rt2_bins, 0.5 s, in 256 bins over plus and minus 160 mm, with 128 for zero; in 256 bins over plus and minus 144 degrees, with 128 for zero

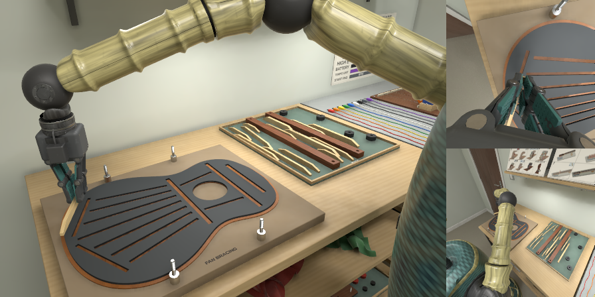R 740 375 99, 0 -1 -100, -59 -81 1, 6. Base. Camera 62 554 501, 66 -60 -45, -68 -73 -2

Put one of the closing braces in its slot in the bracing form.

0 129 130 123 128 128 128 255 128 128 128
